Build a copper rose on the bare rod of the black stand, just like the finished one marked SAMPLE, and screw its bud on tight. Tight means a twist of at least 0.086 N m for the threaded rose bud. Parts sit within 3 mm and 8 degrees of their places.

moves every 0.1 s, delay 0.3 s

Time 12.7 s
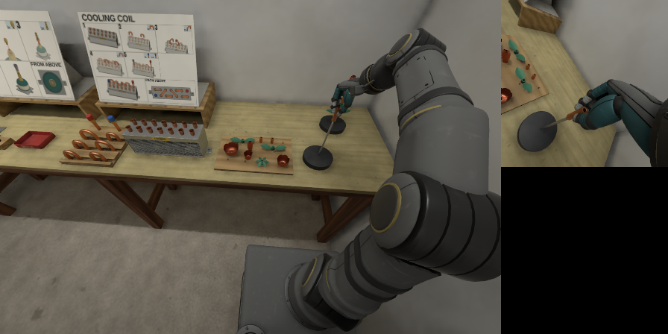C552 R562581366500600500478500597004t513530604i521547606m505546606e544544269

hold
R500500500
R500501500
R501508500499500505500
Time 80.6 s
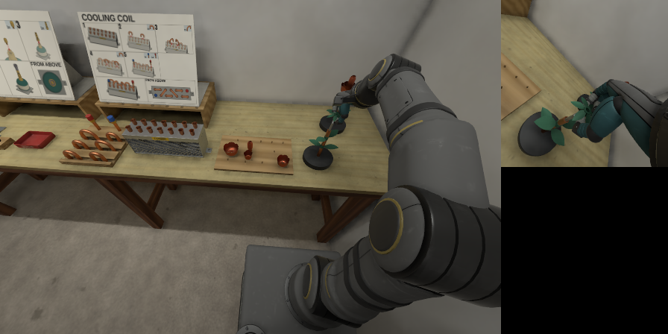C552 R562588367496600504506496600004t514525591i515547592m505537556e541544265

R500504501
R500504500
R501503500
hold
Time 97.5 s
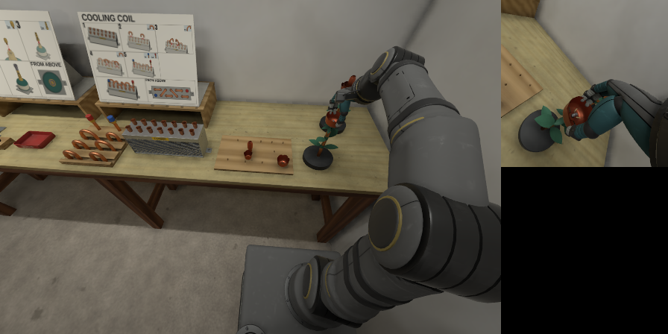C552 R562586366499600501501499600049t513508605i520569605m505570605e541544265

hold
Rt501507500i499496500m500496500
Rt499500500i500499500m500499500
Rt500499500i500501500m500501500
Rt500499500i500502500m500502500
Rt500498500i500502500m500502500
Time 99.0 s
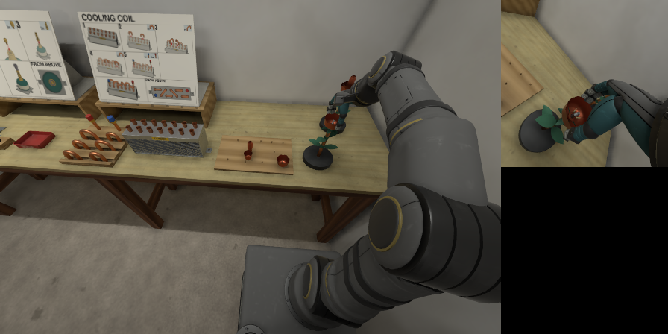C552 R562588366499600501501499600062t513502605i520577605m505577606e541544265

R479476495t500504500i500495500m500495500
R462490490t500504500
R454514488499501499500i500499500m500499499
R455534488t500507500i499496500m500497499
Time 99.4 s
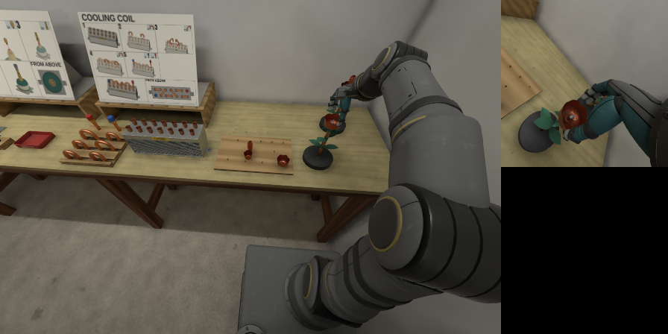C552 R561582366499600501501499600060t513503605i520575605m505575606e541544265

R460548490t500501500i500499500m500499500
R464554491t500505500i500497500m500496500
R467556491t500498500i500501500m500501500
R469556492500501500500m500501500
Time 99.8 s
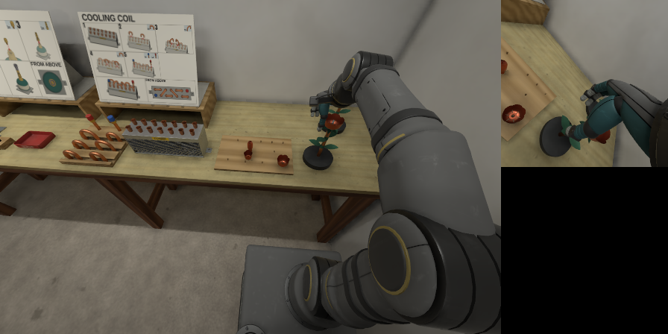C552 R546588362500600500502500600050t513509605i520571605m505571605e539544259

R472549493
R477540494
R486525496
R494512498
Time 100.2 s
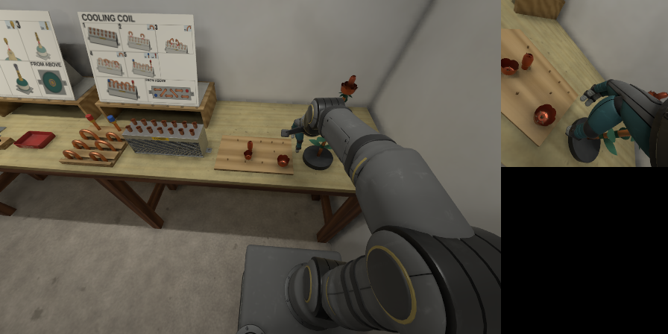C552 R534608359501600500502500600051t513508605i520571605m505571605e537544256

hold
hold
hold
R498509501500501501500
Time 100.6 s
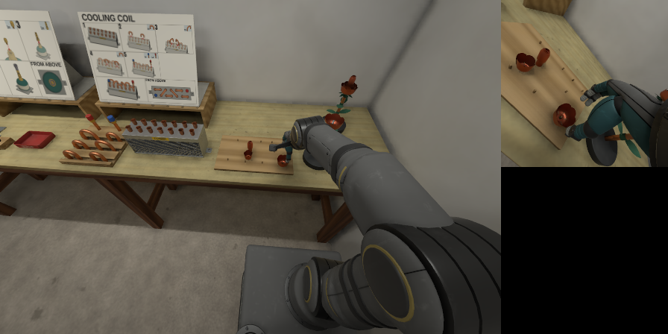C552 R529616357501600500503500600051t513507605i520571605m505571605e537544257

R495518502500503501500
R495523502
R497521501500502501500
R499514500
hold
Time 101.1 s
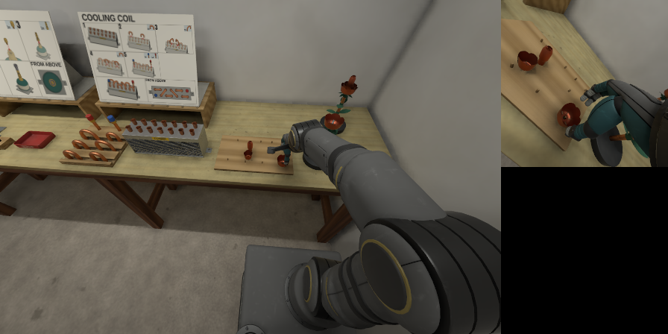C552 R528620358500600500505500600051t513507605i520571605m505571605e537544259

hold
R501500501t500502500i500497500m500497500
Rt500504500i500495500m500495500
Ri500495500m500495500
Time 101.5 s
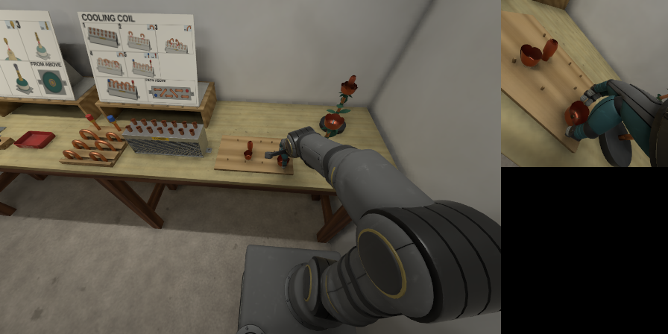C552 R527624358499600500506500600051t513507605i520571605m505571605e537544261

Rt500504500i500495500m500495500
Rt500504500i500495500m500495500
Rt500504500i500495500m500495500
Rt500501500i500499500m500499500
Rt500506499i500498499m500498499
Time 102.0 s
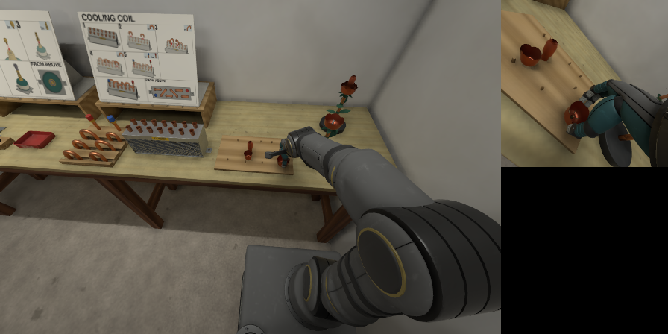C552 R527625358499600500506500600042t513511605i520566605m505566605e537544262

Rt500512498i499496499m500496498
Rt501513498i499495499
Rt501513498i499493499m500493499
hold
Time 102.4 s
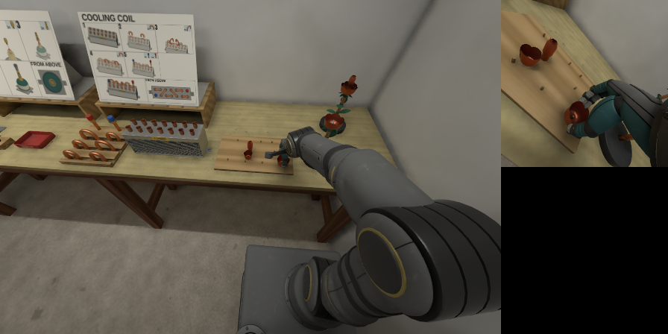C552 R527625358499600500506500600040t513512605i520564605m505564605e537544262

hold
R500492500
R500483501
R501469501
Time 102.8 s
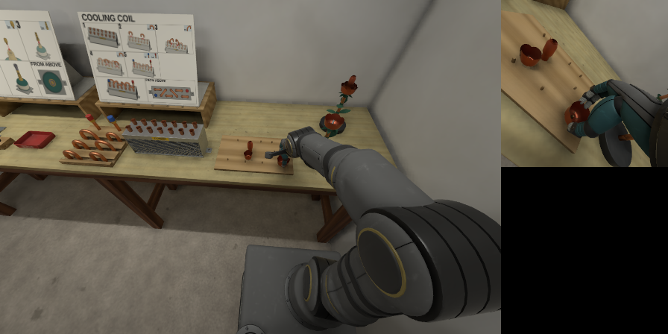C552 R527625358499600500506500600038t513513604i520563605m505564605e537544262

R503458502500502500500
R508448505500505500500
R513444510499508500500
R520444515499511500500
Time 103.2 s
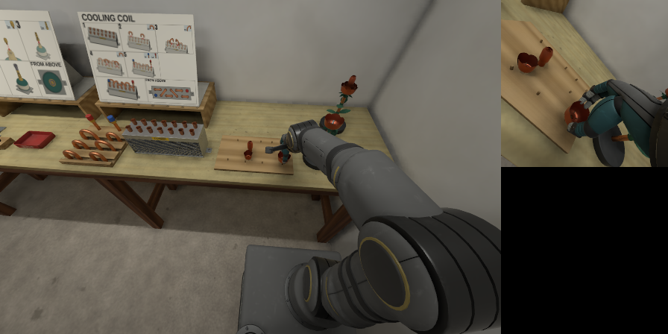C552 R527619358499600500506500600038t513513604i520563605m505564605e537544259

R525446519500514499500
R528447520500517499500
R529448521500518499500
R531453523500518500500
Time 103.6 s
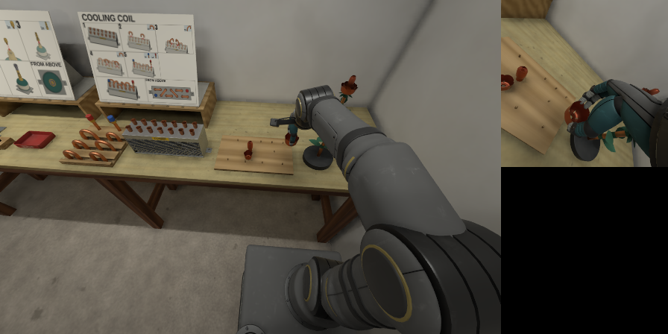C552 R531601361499600500514500599038t513513604i520563605m505564605e537544257

R533459525500518500500
R534471525500517500500
R532482523500515499500
R522492516
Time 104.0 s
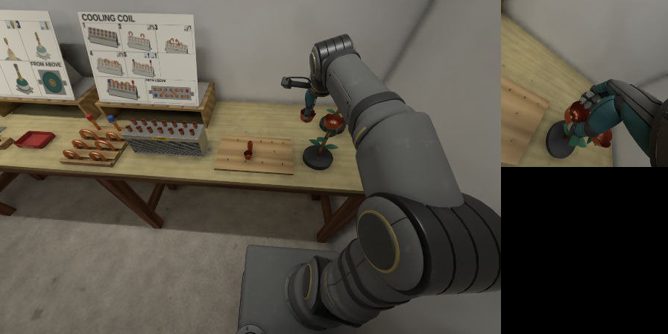C552 R542580369500600499537501593038t513513604i520563605m505564605e538544265

R511497508501504499500
hold
Rt499512498m500493498
R501500500
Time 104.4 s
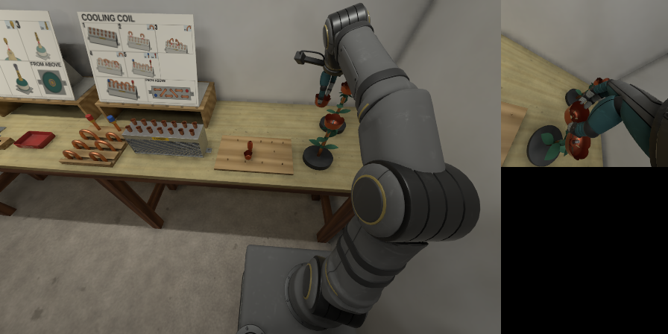C553 R552574376500600499551501586038t513513604i520563605m505564605e541546276

hold
hold
hold
hold
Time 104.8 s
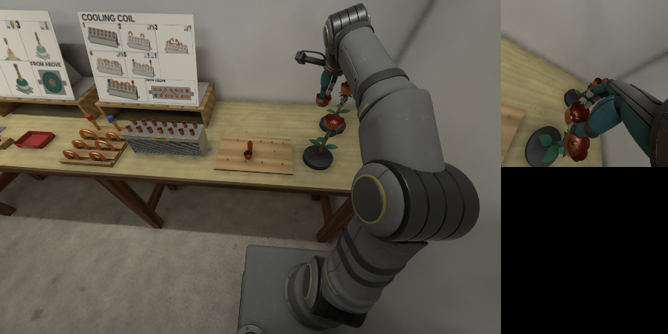C552 R552574376500600500551500586038t513513604i520563605m505563605e542546276

hold
R509500492
R517501484500499501500
R523503476
R523505475500498501500
R518510481
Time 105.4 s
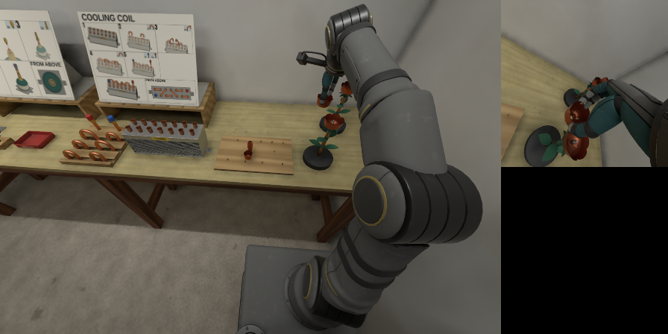C553 R554574375501600500551500586038t512513604i520563605m505563605e542546276

R512515489
R506514495t501513498
R503510498
R501505500
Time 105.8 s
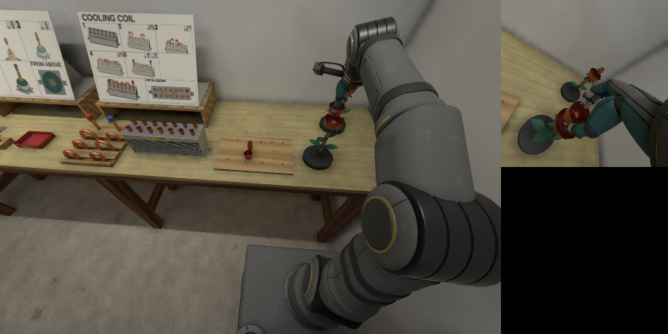C552 R561577367500600500549500587038t512513604i520563605m505563605e540544267

R501504501
R500504501
R500504500
R500504500
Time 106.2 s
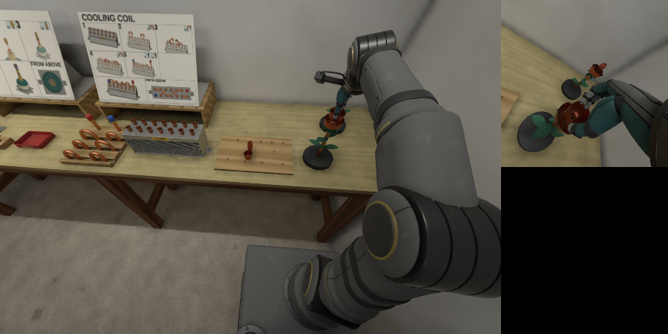C552 R562580366499600500550500587038t513513604i520563605m505563605e540544265

R500504500
hold
hold
hold
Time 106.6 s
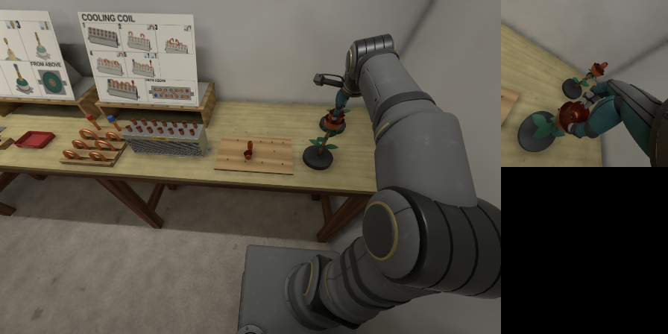C552 R562582366499600500550500587038t513513604i520563605m505563605e540544265

R501504501
R501507501500499499500
R501507501
hold
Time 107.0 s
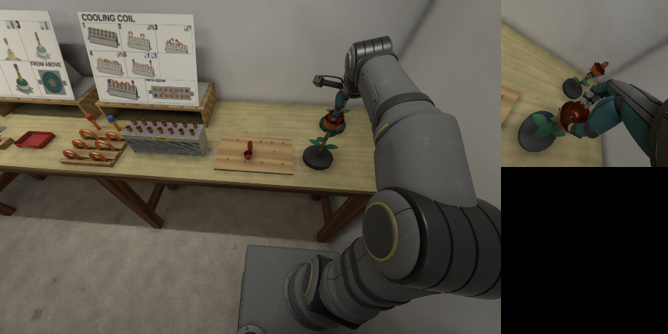C552 R562582366500600500550500587038t513513604i520563605m505563605e540544265

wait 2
Rt501509499i500496500m500495499
Rt500503500i500499500m500498500
Rt500499500i500501500m500501500
Rt500499500i500501500m500501500
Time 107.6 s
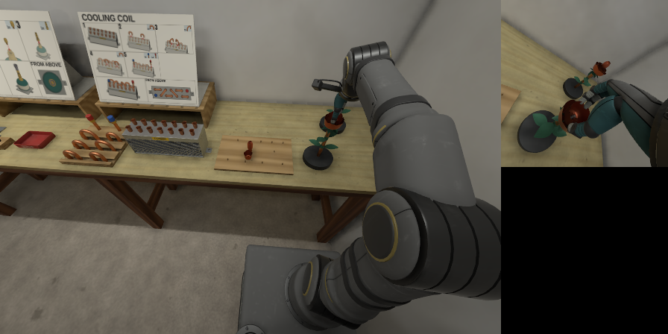C552 R562584367500600500549500587038t513513604i520563605m505563605e540544265

Rt500499500i500502500m500502500
Rt500498500i500503500m500503500
Rt500496500i500506500m500506500
Rt500495500m500507500
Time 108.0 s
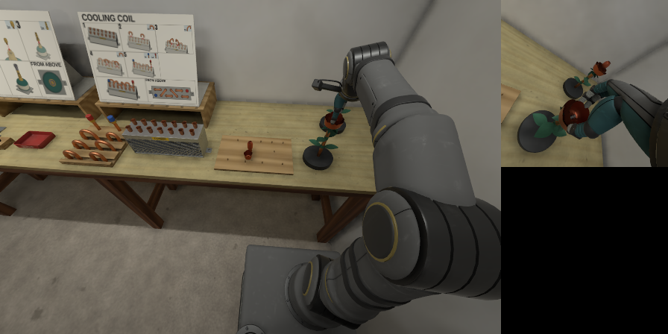C552 R562584367500600500549500587041t513511604i520564605m505564605e540544265

Rt500497500i500503500m500506500
Rt500499500m500503500
Rt500501500m500499500
hold
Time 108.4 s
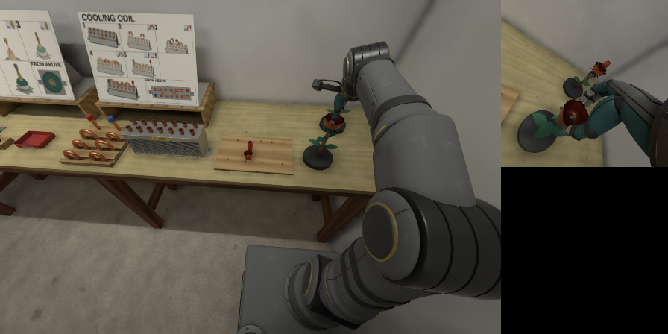C552 R562584367500600500549500587048t513509604i520569605m505569605e540544265

hold
R498488500500499500500
R493477500499496500500t500503500i500497500m500497500
R483477501500490500500t500505500i500495500m500495500
R473487501500484500500t500505500m500495500
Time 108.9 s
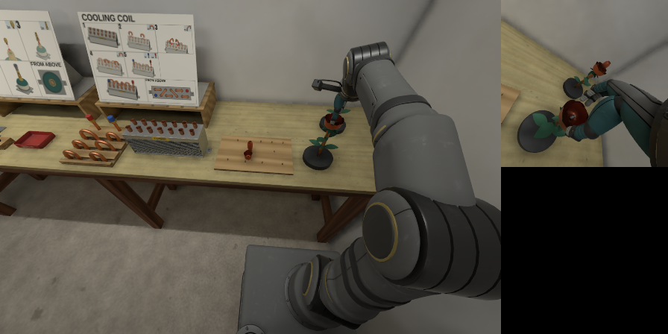C552 R562584367500600500549500587051t513507604i520570605m505571605e540544265

R466500500500481500500t500503500i500499500m500499500
R464509500500479501500t500507499i500497499m500497499
R463516500500479501500t500501500i500499500m500499500
R463520500500479501500t500504500i500497500m500496500
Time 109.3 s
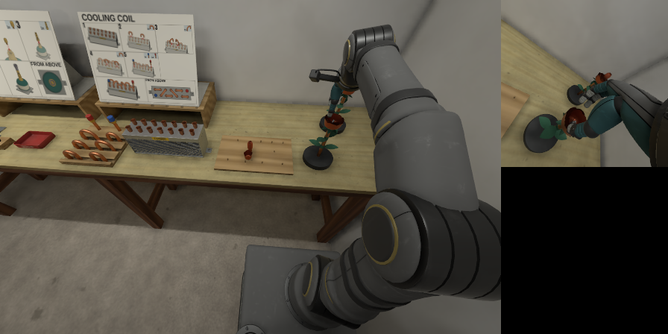C552 R557578367501600500540500592043t513511604i520566605m505567605e539544265

R463523500500479500500t500498500i500501500m500500501
R463524500500479500500i500501500m500501500
R463525500500479501500t500498500
R463526500500479501500
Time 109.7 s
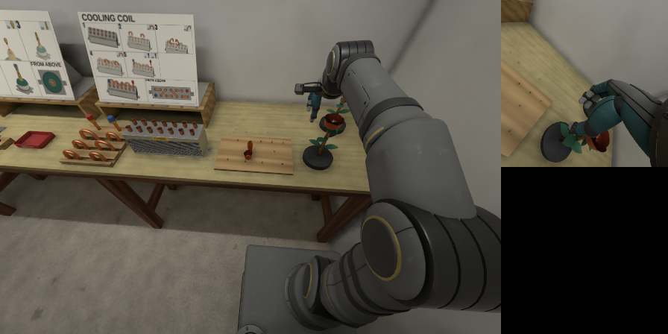C552 R542583367500600500512500599036t513515604i520564605m505564605e538544262

R464527500500478501500
R464527500499478500500
R464527500499479500500
R463527501500479501500
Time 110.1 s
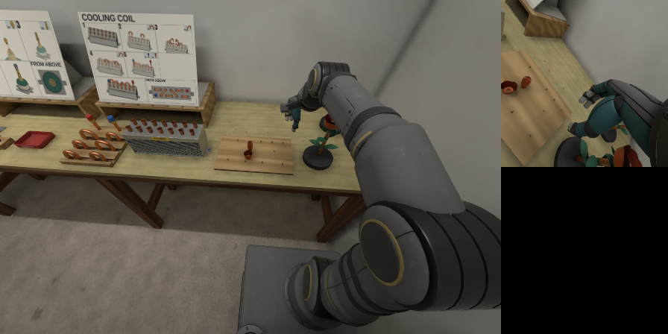C552 R528593366500600500486500599039t513514604i520565605m505565605e538544262

R463527500500479501500
R463527500500479501500
R463527500500479500500
R464527500500479501500
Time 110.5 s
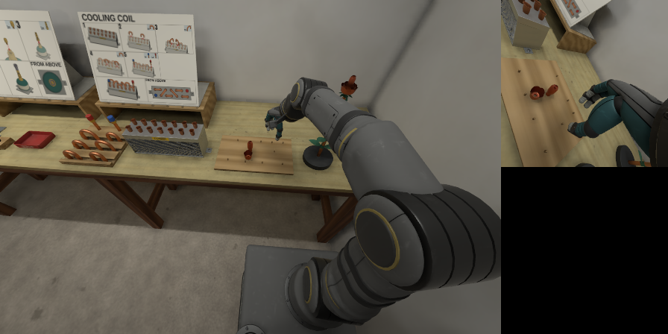C552 R517601366500600499464501593039t513514604i520565605m505565605e538544266

R468523500500482501500
R475518500500485501500
R484511500
hold
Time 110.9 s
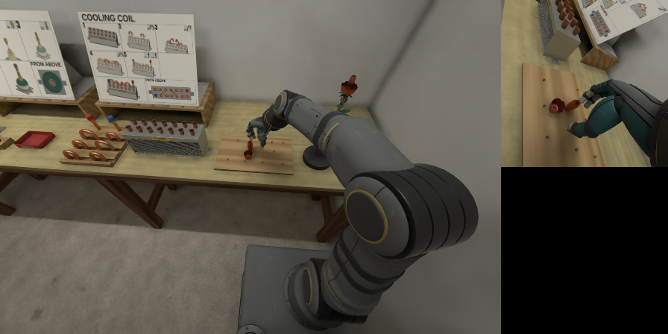C552 R502612366500600499438501579039t513514604i520565605m505565605e538545273

R499501500500499500500
hold
hold
R500510499500498500500
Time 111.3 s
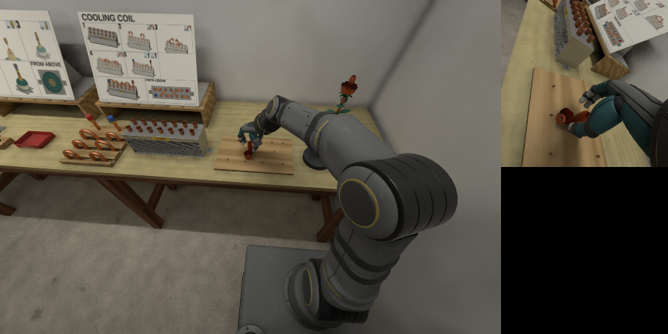C552 R497616366500600499431500572039t513514604i520565605m505565605e538546278

R498519498501496500500
R498525498
R499522499500497500500
R500515499
hold
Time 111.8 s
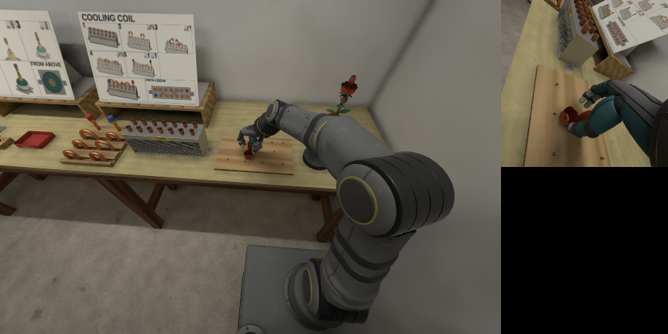C552 R496620366500600500428500570039t513514604i520565605m505565605e538546279

hold
Rt500503500i500498500m500497500
Rt500505500i500495500m500495500
Rm500495500
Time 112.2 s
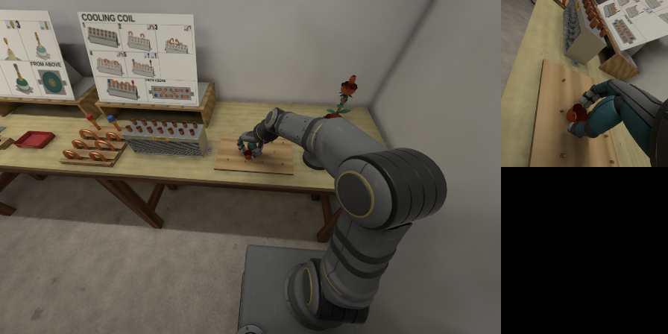C552 R496625365500600500427500568039t513514604i520565605m505565605e538547281

Rt500504500i500496500m500495500
Rt500504500i500496500m500495500
Rt500501500i500496500m500495500
Rt500499500i500498500m500501500
Rt500504499m500498499
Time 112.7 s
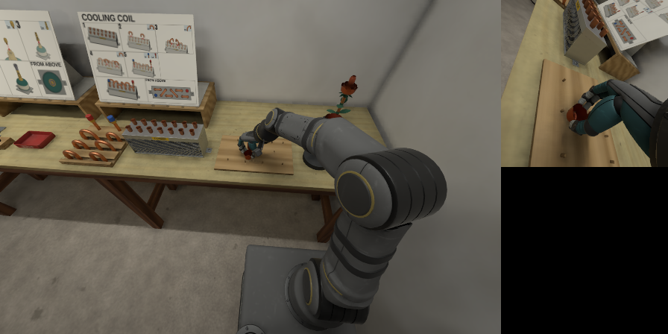C552 R496625365500600500427500568029t513518604i520560605m505560605e538547281

Rt501510498i499499499m500497498
hold
Rt500508499i499497500m500496499
hold
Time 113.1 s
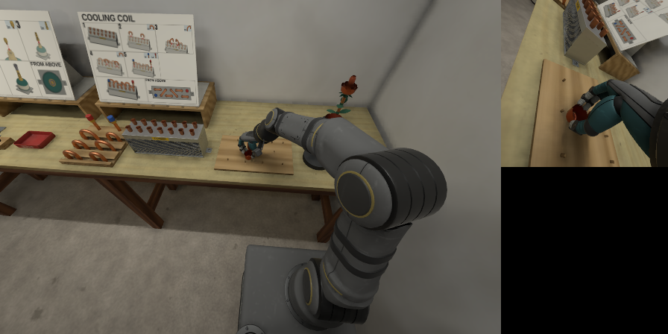C552 R496625365500600500427500568029t513517604i520558605m505559605e538547281

Rt500506499m500495499
hold
hold
R501492501
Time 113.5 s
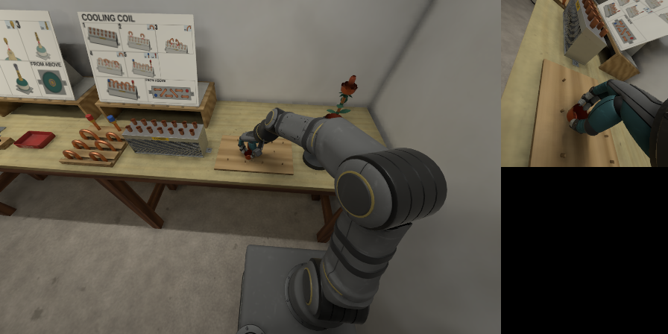C552 R496625365500600500427500568027t513520604i520559606m505559605e538547281

R501484501
R501471500
R504461500
R513453500
R523450501
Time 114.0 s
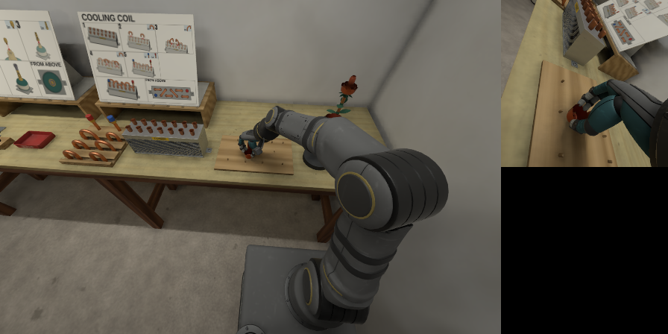C552 R496624365500600500427500568027t513519604i520558606m505558605e538547280

R535454502500501500500
R543459502t500508499i500497499
R549463502t500509498i500496499
R551465502t500511498m500495499
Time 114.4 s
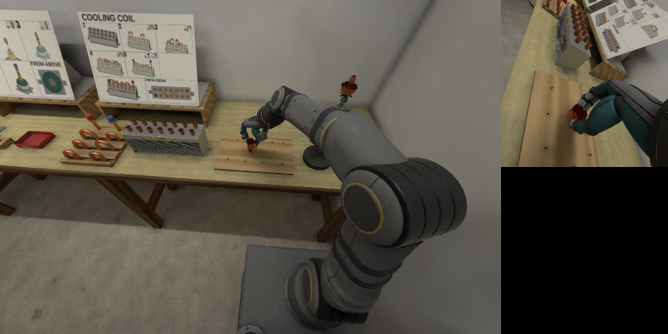C552 R500608365500600500427500568027t513519604i520558606m505558605e539545275

R551466502500501500500
R550466502t501510498
R550466502m499494498
R551467502
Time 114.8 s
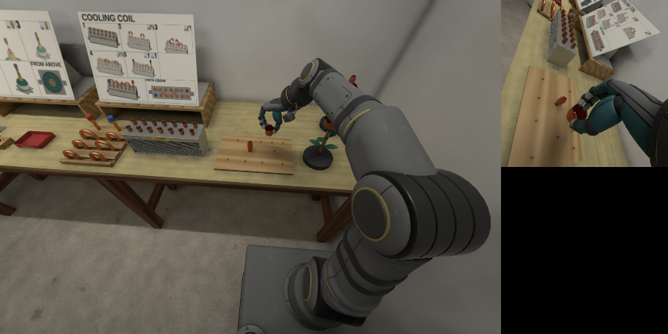C552 R515594366500600500428500569026t513519604i520558605m506558605e540545272

R552470502499501500500
R552475502
R548483502500501500500
R541491502
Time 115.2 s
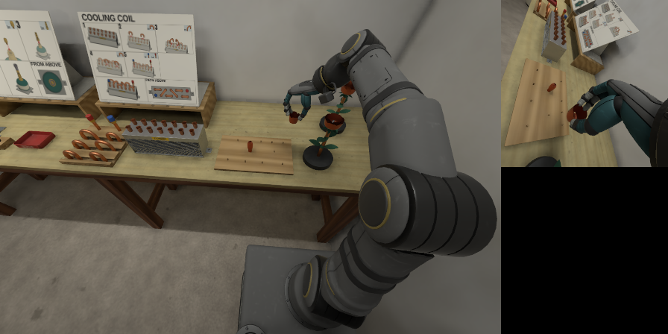C552 R531583367500600501428500570026t513520604i520558605m505558606e543545274

R527496501t501508498m500495498
Rt500506499i500497499m500496499
hold
hold
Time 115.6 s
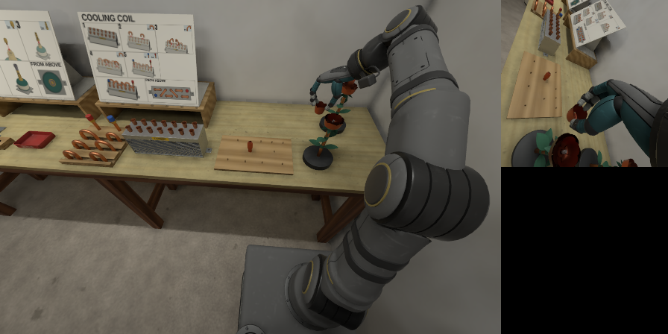C552 R550575367500600500429500570026t513520604i520558605m505558605e547547279

R511501499
R521504497
R526509497499499500500
R521514498
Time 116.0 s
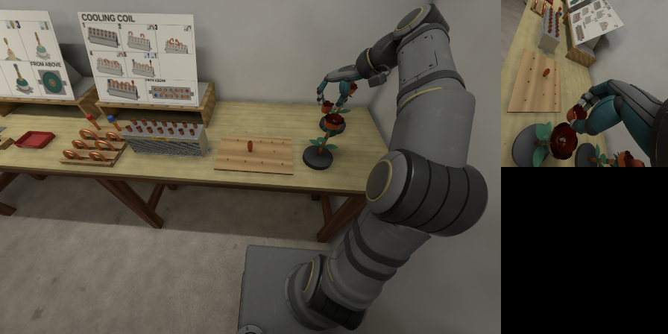C552 R553574367500600500429500570027t513519604i520558605m505558605e548547280

R513515499
R506513499
R502508500
R500505500
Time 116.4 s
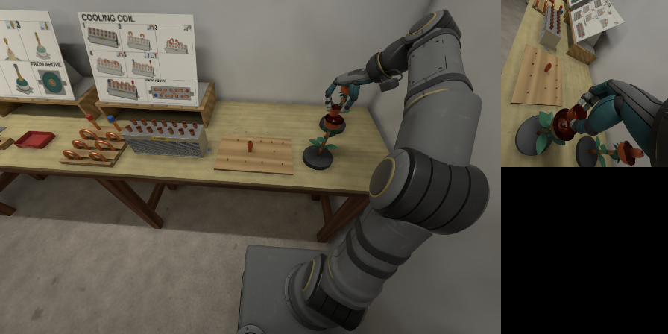C552 R560577366500600500428500570027t513519604i520558605m505558605e550548281

R500503500
R500503500
R500505500
R501506501
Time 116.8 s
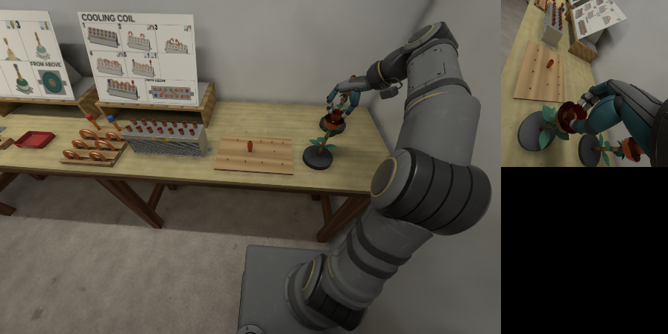C552 R562581366500600500428500570027t513519604i520558605m505558605e550548281

hold
R500502500
R500501500
hold
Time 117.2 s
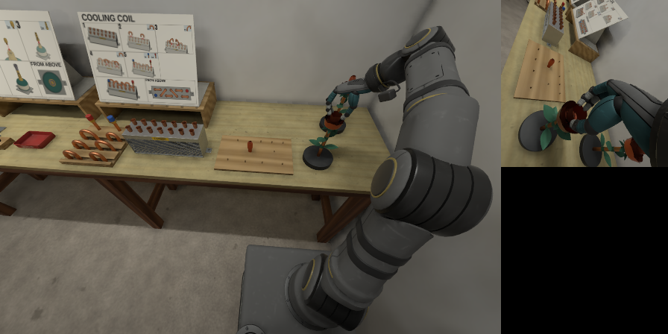C552 R562582366500600500428500570027t513519604i520558605m505558605e550548280

hold
Rt501506499i499498500m500497499
Rt500502500i500499500m500499500
Rt500499500i500501500m500501500
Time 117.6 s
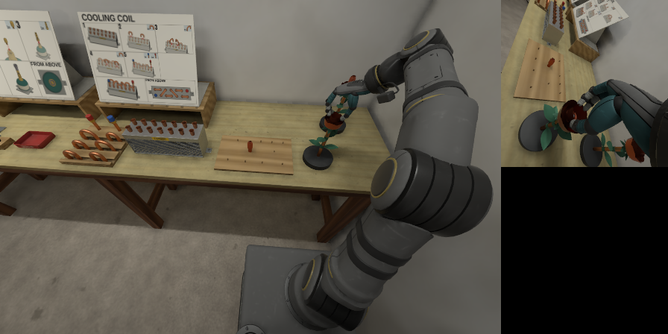C552 R562583366500600500428500570027t513519604i520558605m505558605e550548280

Rt500499500i500501500m500501500
Rt500498500i500502500m500502500
Rt500498500i500503500m500503500
Rt500496500i500504500m500505500
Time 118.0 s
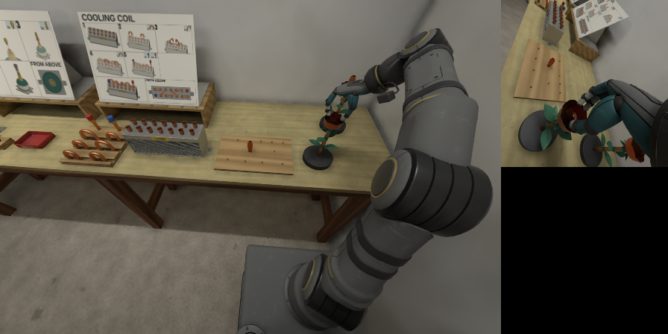C552 R562583366500600500428500570029t513518605i520559605m505559606e550548280

hold
Rm500502500
hold
hold
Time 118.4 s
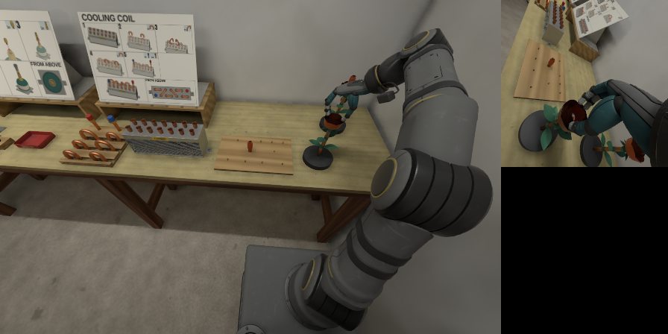C552 R562583366500600500428500570035t512515605i520562605m505563606e550548280

hold
R496488501500499500500
R489478502500498500500t500504500i500497500m501496500
R472482505500496500500i500499500m501498500
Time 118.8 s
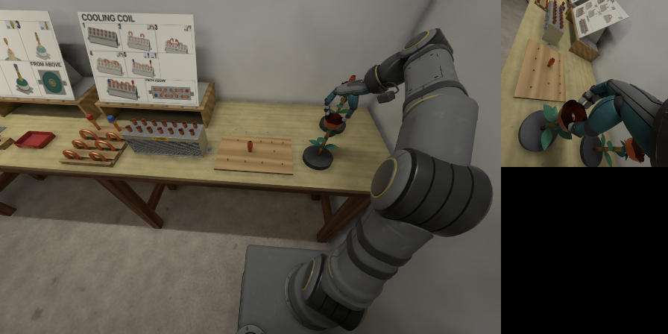C552 R562583366500600500428500570038t512513605i520563605m505564606e550548280

R456497507500494501500t501508499i499497500m500496499
R447514508500493501500t500501500i499500500m500499500
R445525508500493500500t500504499i500497499m500497499
R447532508500493500500t499500500i500499500m500499500
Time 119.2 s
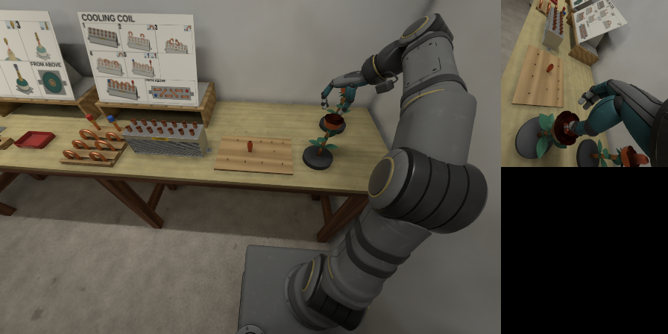C552 R556578367500600500426500567033t513517605i520562605m506562606e550548281

R448535508501493500500t500503500i500499500m500498500
R449537508501493500500t501506499i500497500m500497499
R449538508501493500500t500499500i501500500m500501500
R450538508500494500500i500501500
